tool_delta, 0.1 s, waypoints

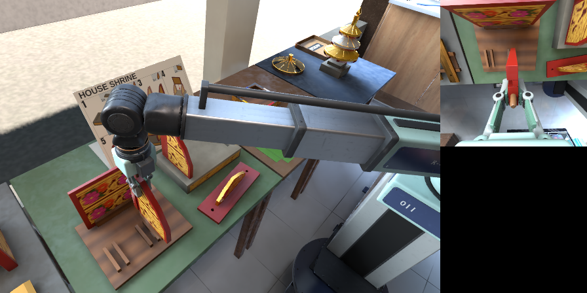R -139 531 374, 0 100 0, 71 0 71, 13. Base. Camera 772, 6 71 70, 100 -9 0

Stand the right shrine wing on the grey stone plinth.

R486566485499500499487 B500500500
